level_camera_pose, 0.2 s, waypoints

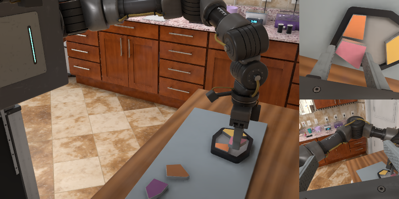R -156 77 673, 70 7 71, 72 -7 -69, 110. L 246 506 733, 0 100 0, 37 0 93, 47. Camera 570, 0 46 89, 100 0 0
R461519418570507571572493431110 L562627433500600500537500593047

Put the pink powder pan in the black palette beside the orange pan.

L562628433500600500532500595043
